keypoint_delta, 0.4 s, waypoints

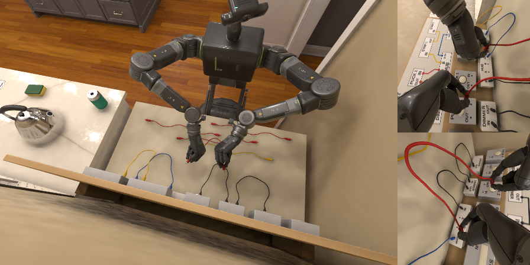R -77 890 261, -53 70 -48, 72 9 -68, 2, tips 13 34 125, 16 58 126, 7 43 69, -10 42 61, -21 41 55. L 72 829 215, -1 64 -76, 92 31 25, 2, tips 13 -34 124, 16 -57 126, 7 -44 68, -10 -42 60, -21 -40 55. Base. Camera 1013, -4 91 41, 100 4 0

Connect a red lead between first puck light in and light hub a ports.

R453558444582497433582487449t501506499i501494499m500500500r500500500l500500500 L447529442423489500432490513t501494498i501506498m500500500r500500500l500501501 B500500500
